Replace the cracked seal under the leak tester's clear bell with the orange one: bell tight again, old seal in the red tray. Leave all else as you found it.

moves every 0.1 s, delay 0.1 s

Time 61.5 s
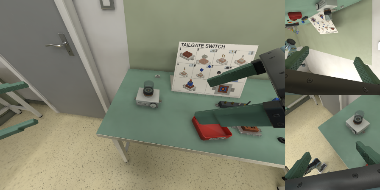C544 R531536286442573536557504582110e624542274 L423550297581507559449459575109e369588200

hold
R500497500 L500497500
R500491499e497494501 L500491500e501495502
R500483499501500500500e497487501 L500483499501500500500e502488502
R500477499e496482501 L500477499e500482502
R500474499e495479501 L500474500e498480504
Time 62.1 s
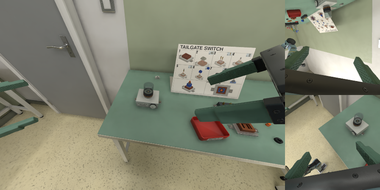C544 R531534287442573537557503582110e622543277 L423548298581506559448458575109e369589202

R500477500e497480499 L500476500e499481503
R500480500e499482497 L500480500e501482501
R500479500e499480496 L500479500e501481501
R500478500e500480495 L500478500e501480500
R500479500e500480494 L500479500e501479499
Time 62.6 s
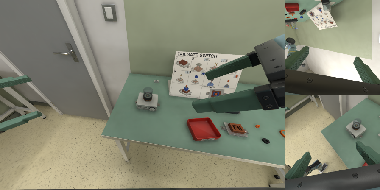C544 R531535291442573537557503582110e621544280 L423548303581506559449458575109e369590208

R500482501e501482493 L500482500e502480498
R500488501e502486491 L500488501e503482497
R500496502499500500500e501495493 L500497501499500500500e503490497
hold
hold
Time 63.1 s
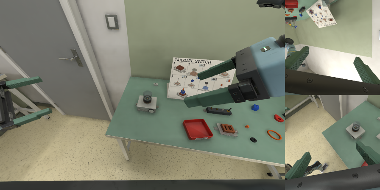C544 R531540297442573536557505582110e622549281 L423554308581507559448459575109e370593212

hold
L500498500
hold
B501499494
R500500500 B504496479
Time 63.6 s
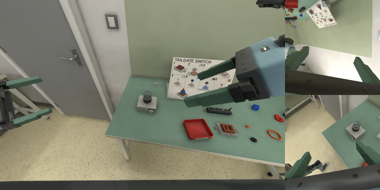C544 R531539297442573536557504582110e622549282 L423553308581506559448459575109e370593212

B508493461
B511490447
B513488439
B513487438
B511489444
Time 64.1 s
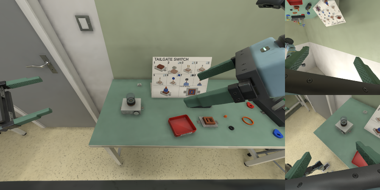C544 R531539297442573536557504582110e622549281 L423553308581506559448459575109e370593212

B509491455
B506495471
L499500499
hold
hold
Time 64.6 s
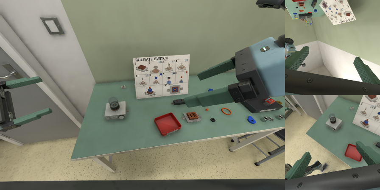C544 R531539297442573536557504582110e622549281 L423553308581506559448459575109e370593212

hold
hold
hold
hold
hold
R500500500 L501501501501500502500
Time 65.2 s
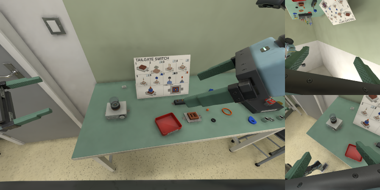C544 R531539297442573536557504582110e622549281 L423553308581506559448459575109e370593212

L501503503502500504500
L502505506504501508500
L503507509506502511500
L504509510507502514500
L506510510508502516500
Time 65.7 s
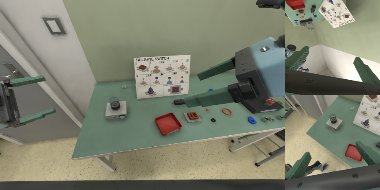C544 R531539297442573536557504582110e622549281 L424556312580515558458445572109e367590216

L507510510508503517500
L507510509508504516500
L508511508508505516500
L508511508508505516500
L508510508508505516500
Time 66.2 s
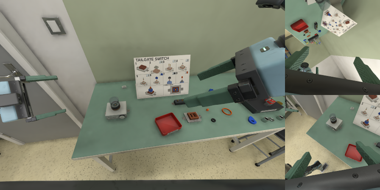C544 R531539297442573536557504582110e622549281 L428562317577531555484425564109e362582222

L508510507508505516500
L508510507508506516500
L509510507507507516500
L508510508507507516500
L507510509507508515500
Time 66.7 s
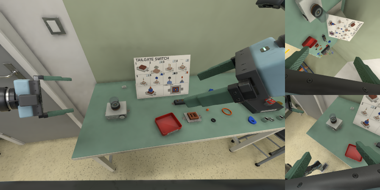C544 R531539297442573536557504582110e622549281 L433568321572546552516416552109e358570229

L507510509507509515500
L507510508506509515500
L507510509506509515500
L507510509506510515500
L507510508506510515500
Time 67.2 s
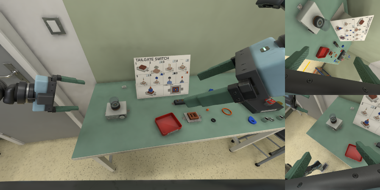C544 R531539297442573536557504582110e622549282 L436573325566559547544419538109e360569242

L506509508506510514500
L507509508505511514500
L507510509505512514500
L507510509505512514500
L506510508504512514500
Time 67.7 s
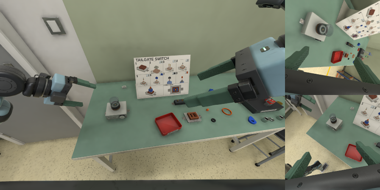C544 R531539297442573536557504582110e622549281 L440578330557571541571432518109e366574255

L506509508504512513500
L506509509504513513500
L507510509503513513500
L507510508503513512500
L506509508503514512500
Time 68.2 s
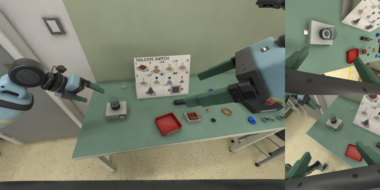C544 R531539297442573536557504582110e622549281 L444583335547582534588452495109e373574266

L506509508502514512500
L506509508502514512500
L506509508502515511500
L506509509501515511500
L506509509500515511500
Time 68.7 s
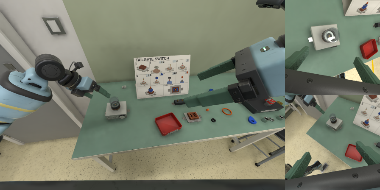C544 R531539297442573536557504582110e622549281 L447588340536590526591473468109e381573276

L506509508500515511500
L506509508501515510500
L506508508500516510500
L506508508499516510500
L506509509499516509500
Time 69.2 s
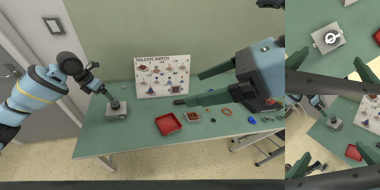C544 R531539297442573536557504582110e622549282 L451594345522596516579492440109e390571285

L506509509498516509500
L506508508498516509500
L506508508498516509500
L506509508497517508500
L506508508496516507500
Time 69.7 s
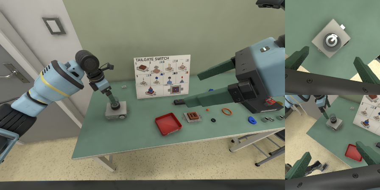C544 R531539297442573536557504582110e622549282 L454598349510599507560500420109e399568292

L505507507497514507500e515488511
L505506506497513506500e511484510
L503504505498509504500e508489507
L501503503499505502500e506496504
hold
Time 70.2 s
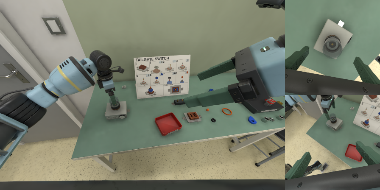C544 R531539297442573536557504582110e622549281 L456601352500600500540500408109e405562296

L500501500500501500500
hold
hold
L501503500500508500500
L501509500500516500489
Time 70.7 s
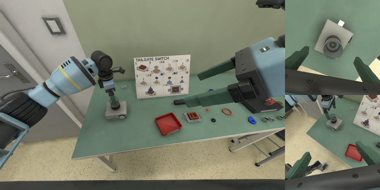C544 R531539297442573536557504582110e622549281 L456602352500600500537500407109e405563296

L501517500500519500500
L500522500500519500484
L500525500500519500500
L500525500500519500493
L500523499500519499500
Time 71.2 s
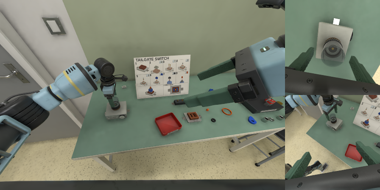C544 R531539297442573536557504582110e622549281 L456613352500600500502500400081e406567295

L500519499500519500500
L500512500500519500500
L501506500500518500460
L500503500500511500460
L500502500500504500460
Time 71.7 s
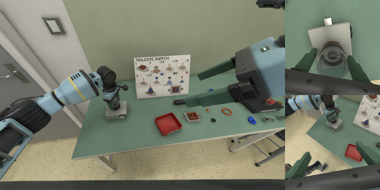C544 R531539297442573536557504582110e622549282 L456620352500600500468500405057e406569295

L500501501500500500490
L500501501500500500490
L500501501500500500490
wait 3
L500501501500479500500
L500501501500458500500e500502499
L500501501500449500500
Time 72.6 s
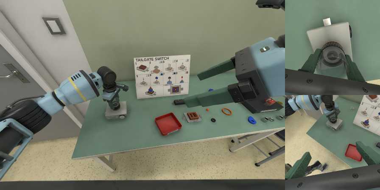C544 R531539297442573536557504582110e622549282 L456620352500600500487500401056e406570295

L500501501500448501500
L500501501500448501500
L500501500501448501500
L500501500501448501500
L500501500501449501500e502505499
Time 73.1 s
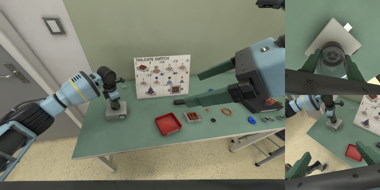C544 R531539297442573536557504582110e622549281 L456620352500600500573499432056e407573294

L500501500501449501500
L500501500500449501500
L500501500500449502500
L500501500500449502500
L500500500500449501500
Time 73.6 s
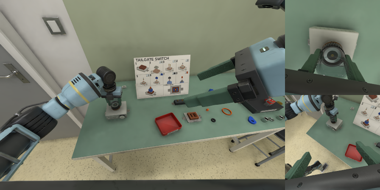C544 R531539297442573536557504582110e622549281 L456620352501600500596499529056e409578293

L500500500500448501500e504506499
L501500500500449501500
L501500500499450501500
L501500500499450501500
L501500501499450501500e504502500
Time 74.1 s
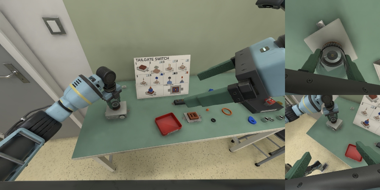C544 R531539297442573536557504582110e622549282 L456620352500600501540499592056e411582291

L501500501499449501500e501498501
L501500501499453500500
L501500501500471500500
L501500501500489500500
hold
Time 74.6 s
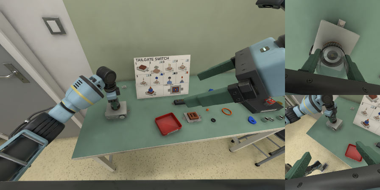C544 R531539297442573536557504582110e622549282 L456620352500600500467500594056e412583291

hold
L501500501500509499519
L501500501500519499500
L500500500500533500500
L500500500500545500500e493490503
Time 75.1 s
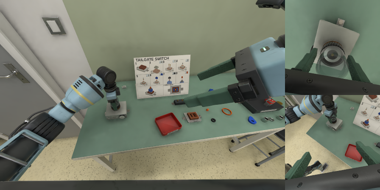C544 R531539297442573536557504582110e622549281 L456620352500600500494500600075e411582291

L500500500499551500500
L499501500499552499500
L499500500500552499500
L500500500500552499500
L500500500500553500500e496489503
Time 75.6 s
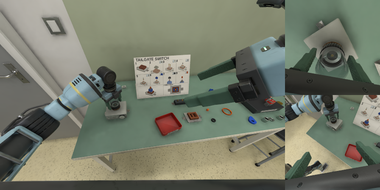C544 R531539297442573536557504582110e622549281 L456620352500600500573500568075e409577293

L500501500500553500500
L500500500500552499500
L500500499499552499500
L500500500500552500500
L500500500500552500500
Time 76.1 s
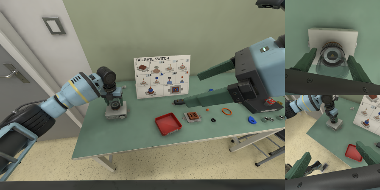C544 R531539297442573536557504582110e622549281 L456620352500600500597500476075e407573294

L500500500500552500500e497491502
L499500500500552499500
L499500500499552499500
L500501500499552500500
L501500500500552500500
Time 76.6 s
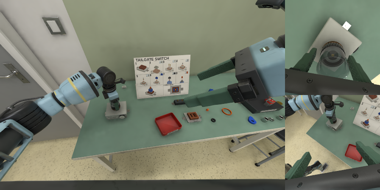C544 R531539297442573536557504582110e622549281 L456620352500600500534500406075e406569295

L500500500500552499500
L500500500500552499500e497492501
L500500500500552499500
L500500500500552500500
L500501499500552500500
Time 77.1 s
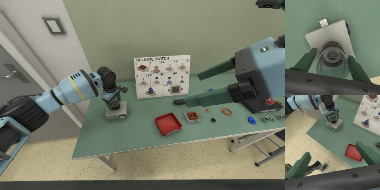C544 R531539297442573536557504582110e622549281 L456620352500600500440500420075e405566295

L500500499500552499500
L499500500500549499460
L499500501500532500460
L500500500500510500460e500496501
L501499500500481500460
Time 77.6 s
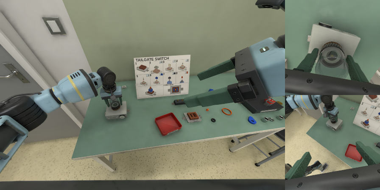C544 R531539297442573536557504582110e622549281 L456621352500600500401500484056e404565295

L499499500500456501490
L499499500500446501490
L499499500500445501490
L499499500500444501500e501502500
L499499500500444501500
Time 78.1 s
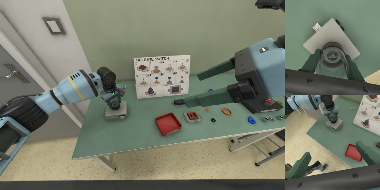C544 R531539297442573536557504582110e622549281 L456621352501600500446501416056e404567295

L499499500500445502500
L499499500499445502500
L499499500499445501500
L500499500499445501500e502504500
L500499500499445501500
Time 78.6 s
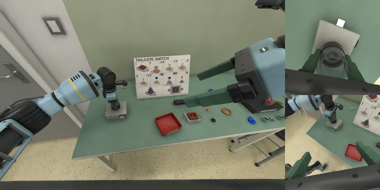C544 R531539297442573536557504582110e622549282 L456621352500600501545500411056e405570294

L500499500499444501500
L500499500500444501500
L500499500500445500500e502505499
L500499500500445501500
L500499500500445501500
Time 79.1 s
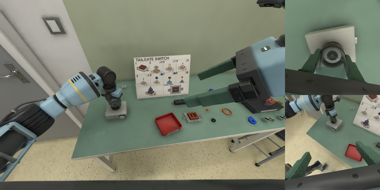C544 R531539297442573536557504582110e622549281 L456620352500600500600500494056e407574293

L500499500500445501500
L500499500500445501500
L500499500500445501500e504505499
L500499500500445502500
L500499500500444502500
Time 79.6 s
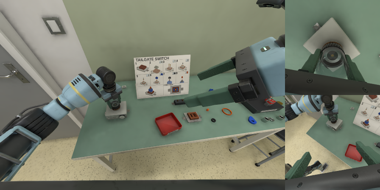C544 R531539297442573536557504582110e622549281 L456620352501600500556499583056e409579292

L500499500499444501500
L500499500499445501500
L500499500499449501500e507506500
L500499500499468501500
L500499500499489500500
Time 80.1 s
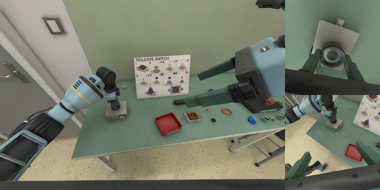C544 R531539297442573536557504582110e622549281 L456620352500600501462499593056e412583291

L500499500499498500500
hold
hold
L500499500499508500520
L500499500499518500500
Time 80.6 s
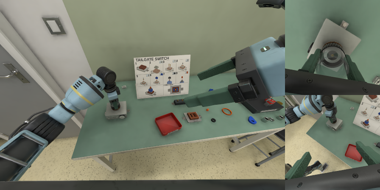C544 R531539297442573536557504582110e622549281 L456620352500600501462499593061e412583291

L500499500499533500500
L500500500499547499500
L500500499499552499500e493489503
L500501499500553500500
L500500500500553500500
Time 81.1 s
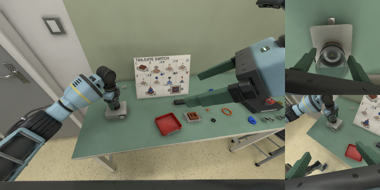C544 R531539297442573536557504582110e622549281 L456620352500600500533500594076e409578292

L500500500499553499500
L500500500500554499500
L500500500500553499500e495490502
L500500500500553500500
L499499500500553500500
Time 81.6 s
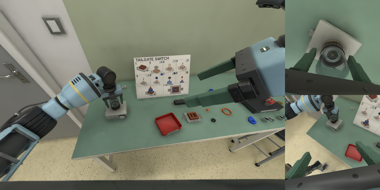C544 R531539297442573536557504582110e622549281 L456620352500600500597500522076e407574293

L500501500500554500500
L500500500500553499500
L500500500499553499500
L500500500500553500500e498490503
L500500500500553500500
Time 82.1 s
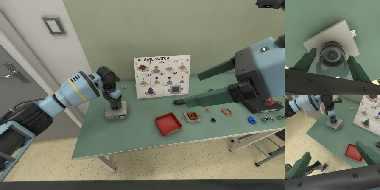C544 R531539297442573536557504582110e622549281 L456620352500600500564500423076e406570294

L500500500500553500500
L500500500500553499500
L500499500500554499500
L500500500500554500500
L500500500500553500500
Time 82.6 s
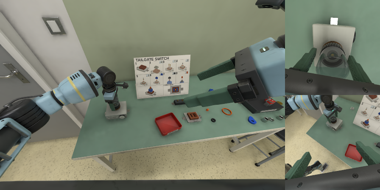C544 R531539297442573536557504582110e622549281 L456620352500600500478500402076e405568295

L500500500499553500500e499492502
L499500500499553500500
L500500500500553499500
L500499501500550499460
L500500500500533499460
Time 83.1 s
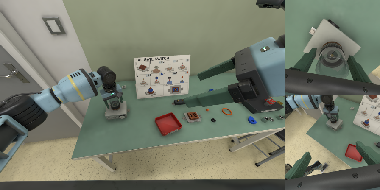C544 R531539297442573536557504582110e622549281 L456620352500600500406500466076e404564295

L500500500500510500460
L500500500500480500460
L500500500500457501490e500501500
L500500500500447501490
L500500500500445501490
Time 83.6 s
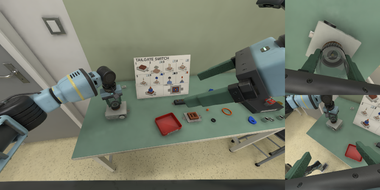C544 R531539297442573536557504582110e622549282 L456619352500600500416500445056e404565295

L500500500500444501500
L500500500500445501500
L500500500500445501500e502503499
L500500500500445501500
L500500500500444501500
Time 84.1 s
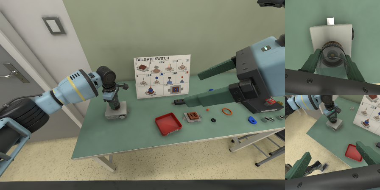C544 R531539297442573536557504582110e622549281 L456620352500600500515500401056e405568295

L500500500500445500500
L500500500500445500500e501505499
L500500500500445501500
L500500500500445501500
L500500500500444501500
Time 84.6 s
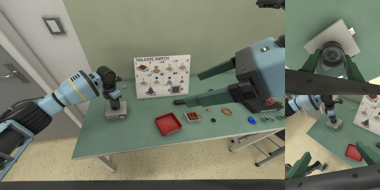C544 R531539297442573536557504582110e622549281 L456619352500600500593500463056e406572294

L500500500500444501500e502506499
L500500500500445501500
L500500500500445502500
L500500500500445502500
L500500500500445502500
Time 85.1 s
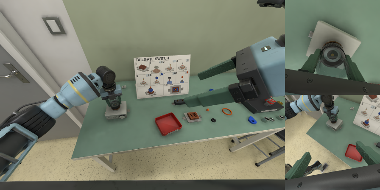C544 R531539297442573536557504582110e622549282 L456619352501600500584499553056e408576293

L500500500499444501500e506505499
L500500500499445501500
L500500500499445501500
L500500500499445501500
L500499500499448501500
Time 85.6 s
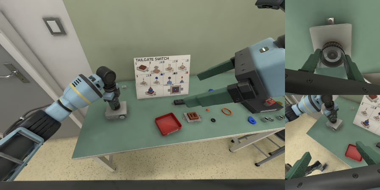C544 R531539297442573536557504582110e622549282 L456620352500600501496499600056e411581292

L500500500499467500500e503503500
hold
hold
hold
L500500500500508500519
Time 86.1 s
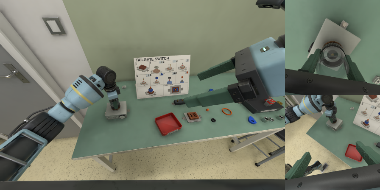C544 R531539297442573536557504582110e622549281 L456619352500600500458500591056e412582291

L500500500500518500500
L500500500499533499500
L500500500499546499500
L500500500500552500500
L500500500500553499500
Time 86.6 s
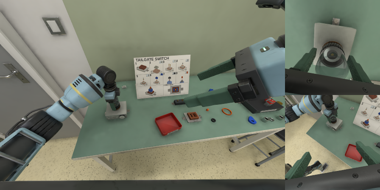C544 R531539297442573536557504582110e622549281 L456620352500600500514500599075e410579292

L500500500499553499500e494489503
L500500500499553500500
L500499500500554500500
L500500500500554499500
L499500500500553499500
